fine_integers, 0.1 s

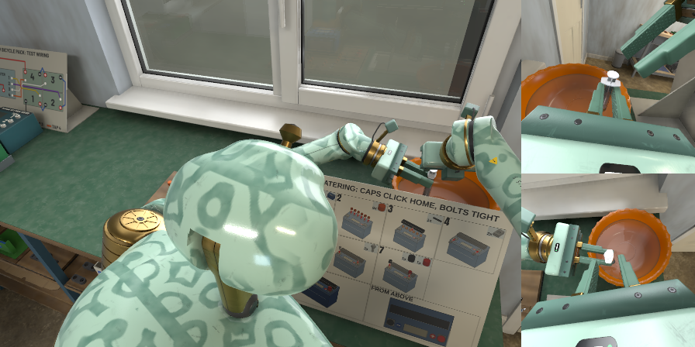R 709 13 221, 51 35 -79, 57 -82 0, 36. L 728 32 158, 27 -93 -26, -96 -28 0, 15. Base. Camera 22 -180 772, 50 57 -66, 71 -70 -8
70862,1258,22111,-26699,-8379,-9246,3580,72847,3220,15843,16321,-12235,12531,1484,0,0,0

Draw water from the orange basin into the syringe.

71077,1400,22027,-26700,-8383,-9247,3580,72849,3225,15854,16320,-12234,12533,28,18,-19,-6
